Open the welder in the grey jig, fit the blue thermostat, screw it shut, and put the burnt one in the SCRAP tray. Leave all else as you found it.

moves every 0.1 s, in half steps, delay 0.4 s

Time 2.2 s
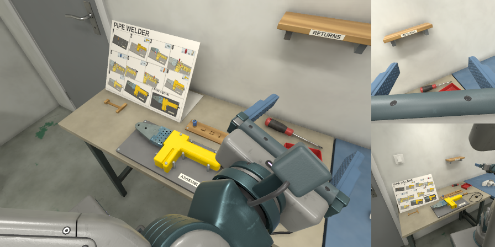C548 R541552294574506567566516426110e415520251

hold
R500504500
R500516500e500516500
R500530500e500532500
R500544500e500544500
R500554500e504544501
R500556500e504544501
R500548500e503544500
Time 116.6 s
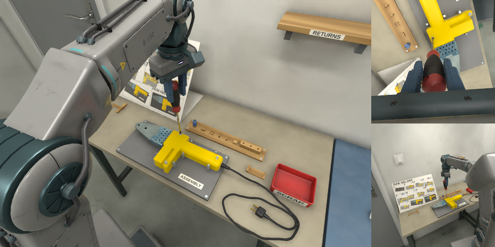C548 R491590356500600501432501427032e457547276

R504502495500382500500
R503490497500422500500
R501476498500476500500
R500478500500544500500
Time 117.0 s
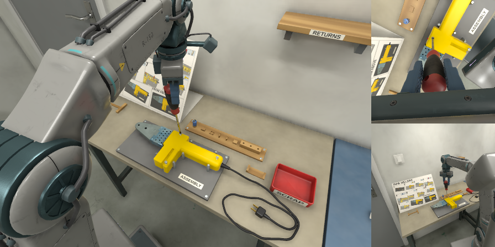C548 R491590355500600501524501403032e458547275

R499490502498596499500
R499500504497622500500
R499500504500626500500
R499500504500628500500
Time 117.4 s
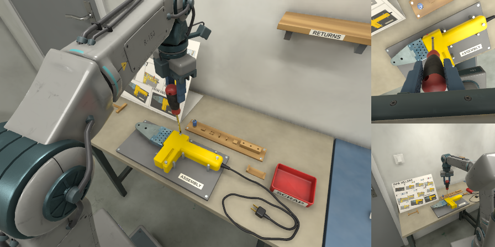C548 R491588355500600501560500420032e458547275

R500500503500628500500
R502502504500628500500
R503500503498628499500
R503500503498628499500
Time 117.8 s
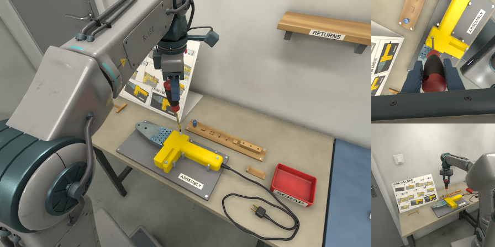C548 R491587355500600500492500400032e458547276

R505502504500626500500
R504500501500626500500
R506500499500628500500
R506500499500628500500
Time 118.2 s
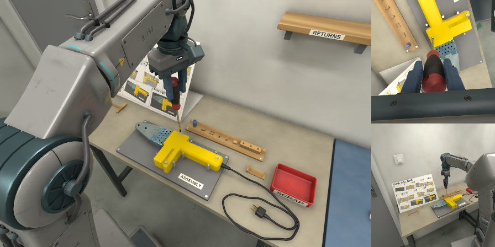C548 R491587356500600500417500445032e457548277

R504500498500628500500
R503500497500628500500
R503500497500628500500
R503500497500628500500
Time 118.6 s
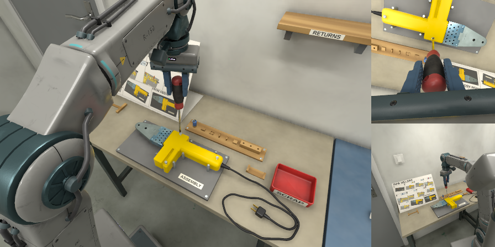C548 R492588356500600500409500541032e457548278

R503500497500628500500
R501502496500628500500
R499500494500628500500
R498500496498628499500
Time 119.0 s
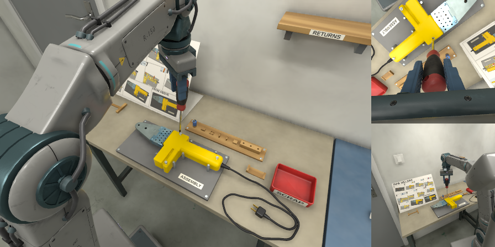C548 R493588356500600500464500593032e456548278

R498500496498618499500
R500500497500576500500
R500500497500532500500
hold
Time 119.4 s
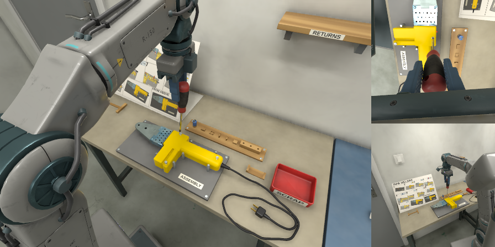C548 R493588355500600500551500586032e455547278

hold
R500510500500486500500
R502520501500468500500
R502516501500432500500
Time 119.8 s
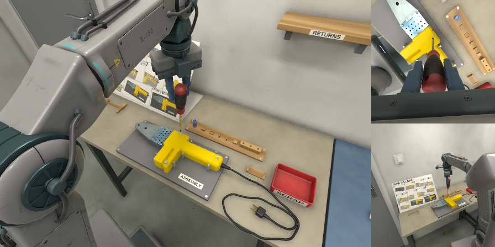C548 R493588354500600500590500545032e454547278

R503506503502398501500
R502504504500380500500
R501504506499376502500
R499504504499374502500
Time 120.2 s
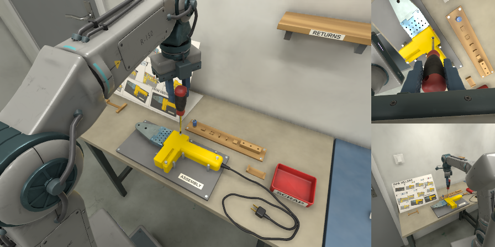C548 R493590355500600500585500553032e454547277

R499504504499374502500
R497504503499374502500
R496504505499374502500
R496504502499374502500e513502497
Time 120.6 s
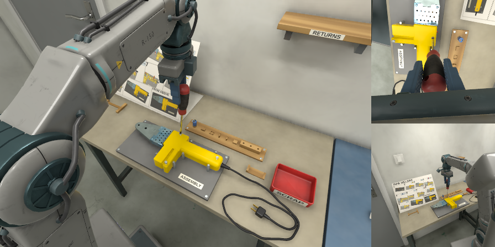C548 R493590355501600500524499597032e455547278

R494504501499374502500
R496504499499374502500
R494504498499374502500
R494504498497376500500
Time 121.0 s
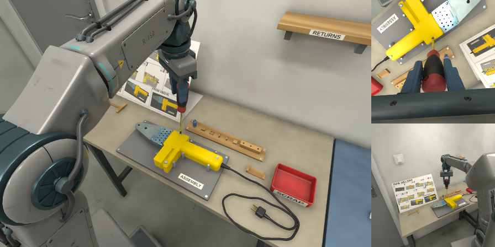C548 R493590356501600501432500573032e456548278

R495504496497376500500
R495504496497374500500
R497504495497374500500
R498504493497374500500
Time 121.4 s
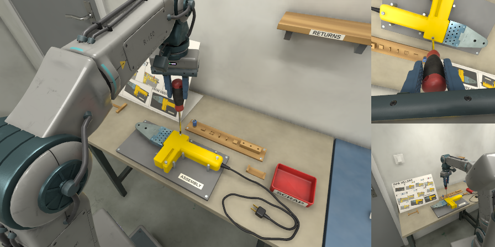C548 R492590357501600502400500505032e457547277

R501504493497374500500
R501504493497374500500
R501504493498374499500
R502504494498376499500
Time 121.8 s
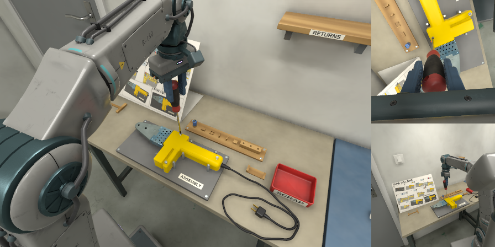C548 R491590356500600501432501427032e457547276

R504504495500384500500
R504504498497424500500
R501504498497466500500
hold
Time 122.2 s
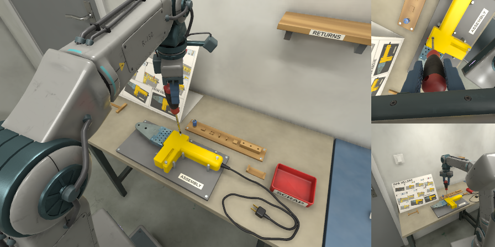C548 R491590355500600501513501401032e457547275

R501504498500500500500
hold
hold
R500490500
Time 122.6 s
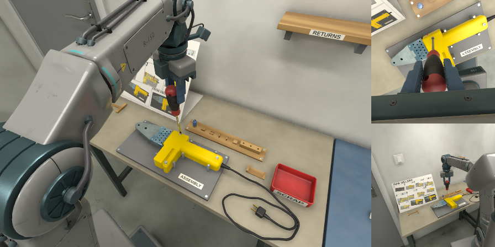C548 R491590355500600500564500423032e458547275

R500478500499508502500
R499478502500550500500
R497490503500596500500
R496498505498622499500
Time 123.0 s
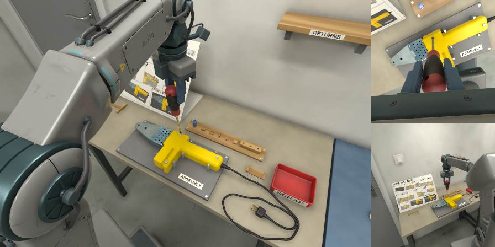C548 R491590355500600501564500423032e458547275

R499500504498626499500
R502502504500628500500
R502500504500628500500
R503500505500628500500
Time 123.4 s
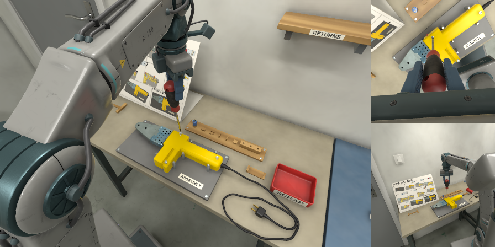C548 R491587355500600500525501403032e458547276

R503500505500626500500
R505502504500626500500
R504500501499628502500
R504500501499628502500
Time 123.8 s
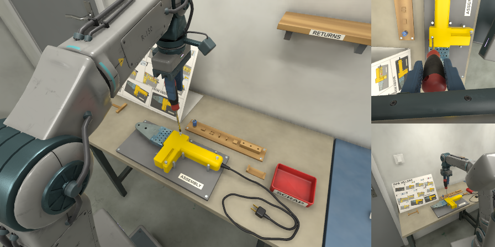C548 R491587356500600500449500414032e457548277

R506500499500628500500
R506502499498628499500
R504500498498628499500
R505500497500628500500
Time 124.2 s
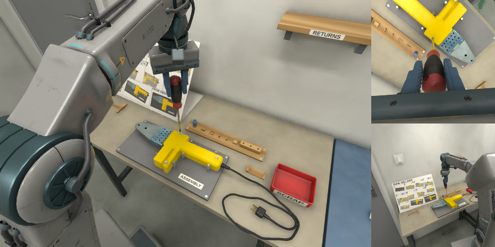C548 R492587357500600500401500486032e457548278

R504500495500628500500
R502500494500628500500
R501502496500628500500
R499500494500628500500
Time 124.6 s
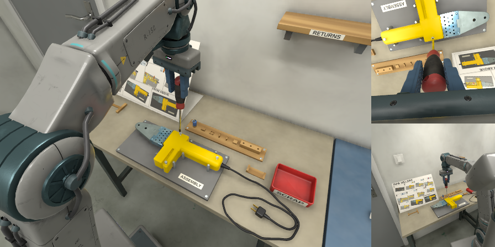C548 R493588357500600500427500569032e457548279

R498500496500626500500
R498500496498626499500
R498500496498620499500
R500500497500578500500
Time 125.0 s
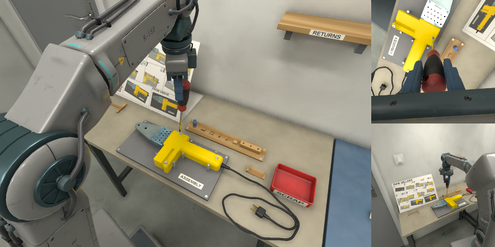C548 R493588355500600500520500598032e455548278

R498500499500532500500
hold
hold
R501502498500500500500
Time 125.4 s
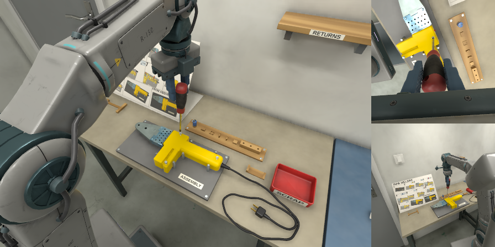C548 R493588355500600500587500550032e454547278

R503506497500498500500
R503512497500488500500
R503516500500468500500
R502512501500432500500
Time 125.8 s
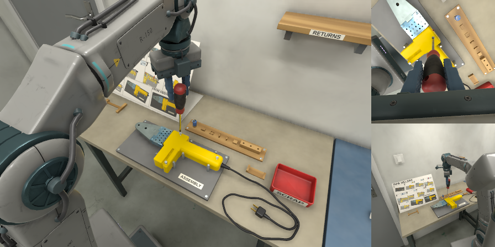C548 R493588355500600500589500545032e454547278

R503506503500398500500
R502506504500380500500
R501506506499376502500
R501506506499374502500
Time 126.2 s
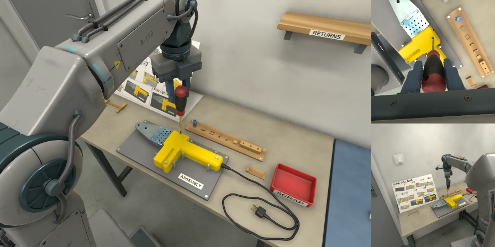C548 R493590354500600501582500558032e454547277

R498506506499374502500
R496506505499374502500
R495506503499374502500
R495506503497374500500
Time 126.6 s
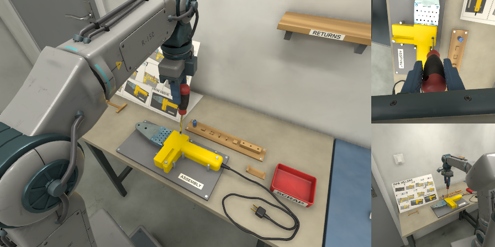C548 R494590355500600501513499599032e455547278

R494506501499376502500
R494506501497376500500
R496506499497374500500
R494506498497374500500e511500496
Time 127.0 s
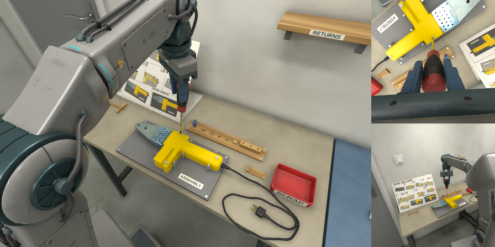C548 R493590356501600501432499573032e456548278

R495506496497374500500
R497506495497376500500
R497506495497376500500
R497506495497374500500
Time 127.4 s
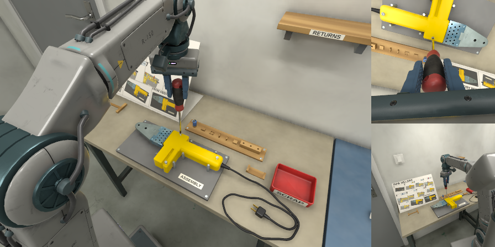C548 R492590357501600501400501495032e456547277

R498506493497374500500
R499506494497374500500
R501506493497382500500
R501506496497424500500
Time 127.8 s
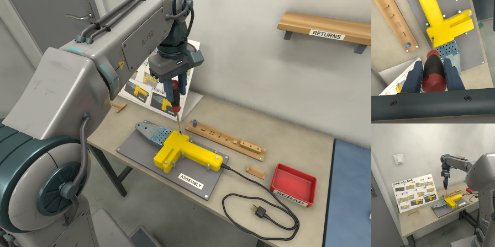C548 R491590356500600501431501427032e457547276

R500506497498468499500
hold
hold
R501498498499450502500
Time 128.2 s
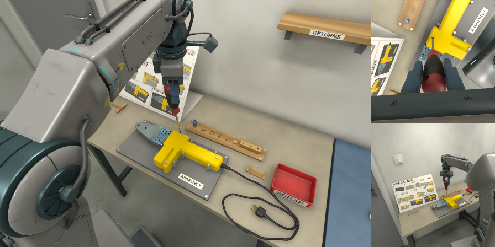C548 R491590355500600501518501402032e457547275

R501490498499408502500
R501478498500414500500
R501470498500450500500
R501478498500478500500
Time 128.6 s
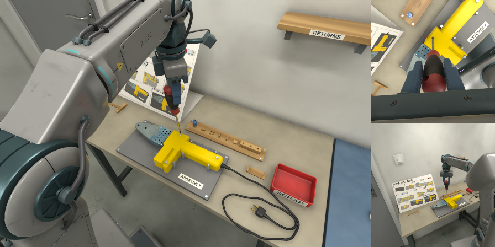C548 R491590355500600501524501403032e457547275

hold
R500498500
hold
R502498501500502500508
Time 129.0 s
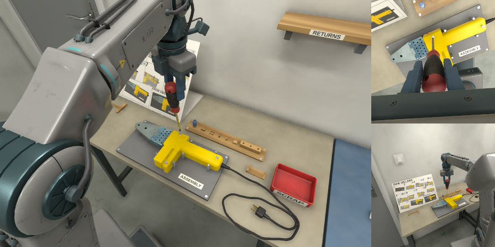C548 R491586355500600500570500429032e459547275

R509494502498506496500
R520490504496510492500
R536496507493518486500
R549504510491526482500
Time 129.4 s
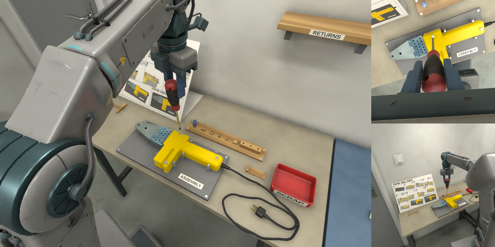C548 R491585355500600500571500430033e459548276

R564512514492534475500
R575514513492540470500
R582518514493542465500
R585522516494542464500
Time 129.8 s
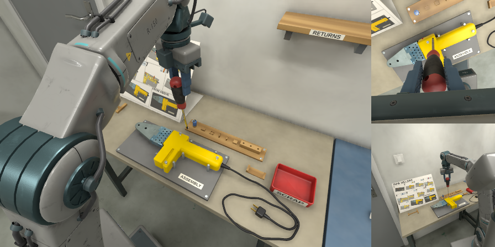C548 R496584355507600496564493423033e461548278

R587526515498542462500
R588528513499542460500
R589532512502540460500
R591534513503540459500
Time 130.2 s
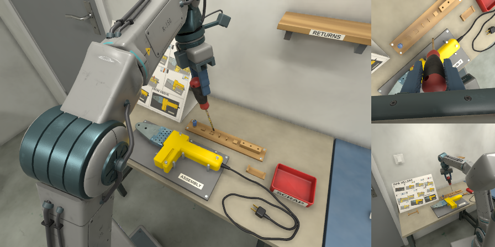C548 R512587358525596486537477410033e466552286

R593536510505538457500
R595540511507536457500
R598542511510534454500
R599544510513532453500
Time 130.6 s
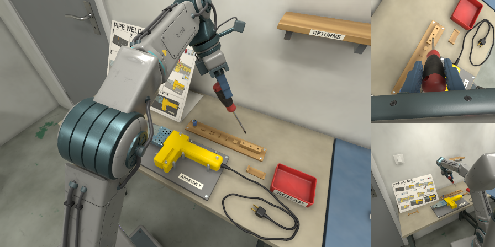C548 R532594361547584474497472404033e471557296

R600546508513530453500
R603548505516528453500
R603550505516526453500
R598552504514522455500
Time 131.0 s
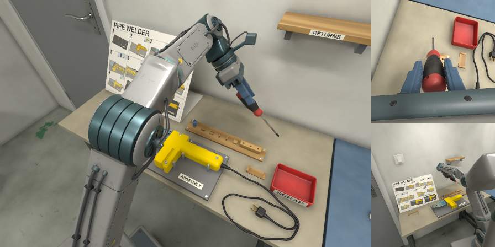C548 R552603364564569465466484407033e476564305

R584566502514516462500e536554538
R567580501513512469500e534552531
R541578498508508481500
R518568500
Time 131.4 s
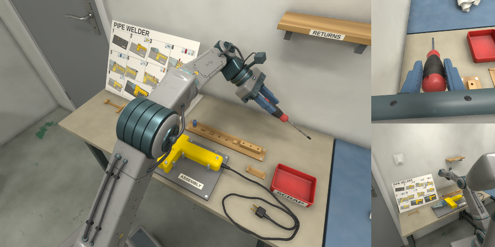C548 R572612365576549458448508415033e482575314

R502546504505498504500
R495532509507496511500
R494526510510498513500
R495526512508498515500
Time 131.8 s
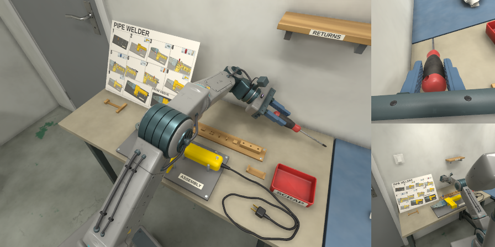C548 R582628365581540456445521419033e487583320

R497526510508496515500
R497522510510496513500
R498520509508498512500
R498520509507498511500
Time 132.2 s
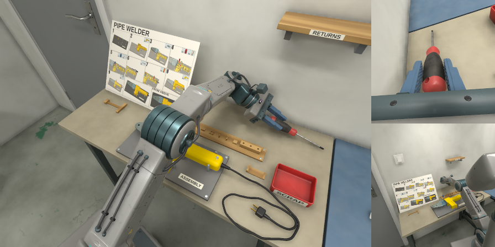C548 R581634367578548460446521419033e489584319

R499520507507498511500
R498518506508498509500
R499516504506498508500
R499516504
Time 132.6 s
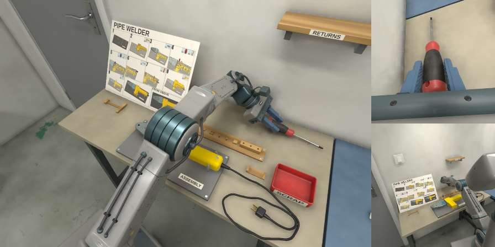C548 R581638369575556464446521419033e490584318

R499516504501498506500
hold
hold
R500508503502498504514
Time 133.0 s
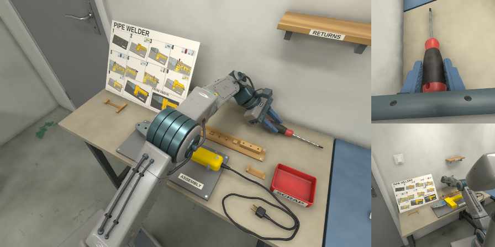C548 R581639369573560467445522419033e491584317

R500502503
hold
R500494500
hold
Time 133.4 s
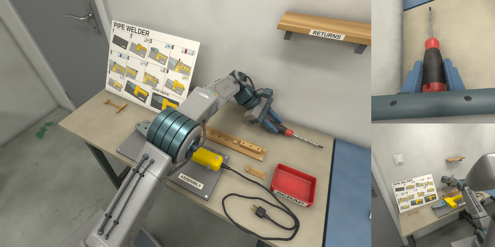C548 R580639370572561467446521419035e491584317

hold
hold
hold
R495476503
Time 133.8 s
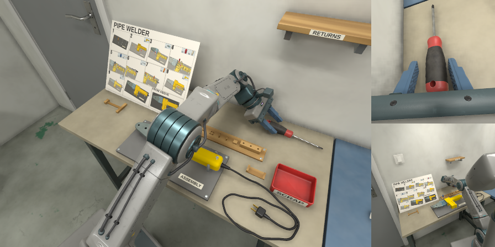C548 R580640370572562468446521419047e492584317

R486452504
R478440498
R473448483
R468464460
R462476437
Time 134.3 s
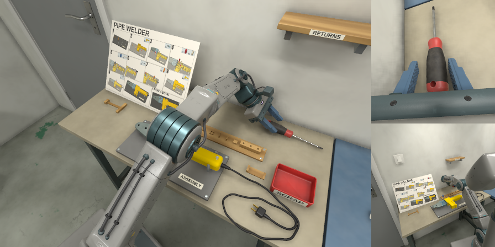C548 R579635371572562468446521419047e491582317

R462486411497494503500
R469490393494488508500
R491498380491476514500
R513508378489466519500
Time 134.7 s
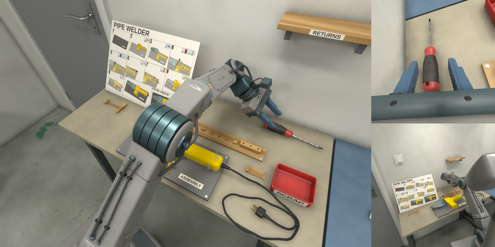C548 R573627363572562468446521419047e485572309

R527514377489460522500
R529514384489460519500
R525512398490464515500
R521510416493468512500
